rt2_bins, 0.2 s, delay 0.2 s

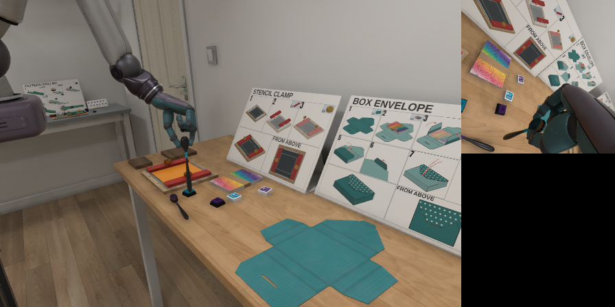R 445 -173 193, -8 -33 -94, 97 -26 1, 8, tips 15 30 124, 16 61 126, 7 44 69, -10 41 61, -21 40 55. Base. Camera 121 -916 419, 50 80 -32, 83 -55 -8

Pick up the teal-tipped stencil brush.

0 128 128 128 128 128 128 255 128 128 128 128 128 128 128 128 128 128 128 128 128 128 128 129 127 128
